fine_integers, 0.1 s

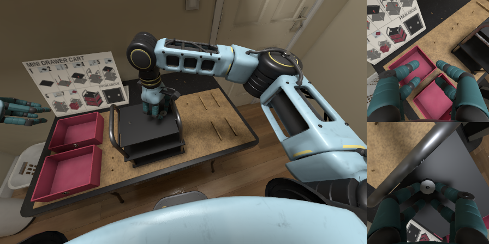R 441 22 229, 0 0 -100, -82 58 0, 22, tips 18 -19 131, 19 19 131, -19 13 129, -19 -13 129. L 469 409 278, 47 -33 -82, -58 -82 0, 30, tips 19 22 131, 19 -24 131, -19 -23 131, -19 22 131. Base. Camera 124 -12 592, 56 -11 -82, -19 -98 0
44120,2169,22851,-14455,27861,42,2202,1829,-1928,13050,1857,1894,13088,-1857,1313,12915,-1857,-1303,12934,46908,40907,27771,27024,-8558,8540,2978,1905,2240,13126,1857,-2358,13135,-1857,-2302,13115,-1857,2240,13056,0,0,0

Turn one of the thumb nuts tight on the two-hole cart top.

44063,2204,22899,-15188,27484,38,663,1829,-1530,12954,1857,1302,12943,-1857,1103,12862,-1857,-1096,12879,46920,40900,27754,27024,-8559,8539,2967,1900,2261,13131,1857,-2308,13154,-1857,-2360,13128,-1857,2263,13057,-3,5,4
